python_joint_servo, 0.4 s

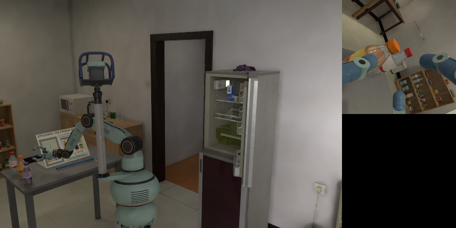R joints -48 58 85 -26 -54 69, 437 666 989, 35 93 -7, 82 -27 50, 59, tips 0 -38 147, 32 19 147, -33 19 147. Torso joints 290. Base. Camera -1882 352 1761, 92 -32 -21, -32 -95 0
arm.servo_j([-0.846, 1.007, 1.483, -0.449, -0.938, 1.198])
arm.gripper.move(0.059)
arm.move_thumb(0.000, -0.038, 0.147)
arm.move_index(0.032, 0.019, 0.147)
arm.move_middle(-0.033, 0.019, 0.147)
torso.move(0.290)
base.move(0.000, 0.000, 0.000)

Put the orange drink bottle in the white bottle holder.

arm.servo_j([-0.878, 1.129, 1.235, -0.456, -0.817, 1.245])
arm.gripper.move(0.039)
arm.move_thumb(0.000, -0.032, 0.146)
arm.move_index(0.024, 0.015, 0.145)
arm.move_middle(-0.025, 0.015, 0.145)
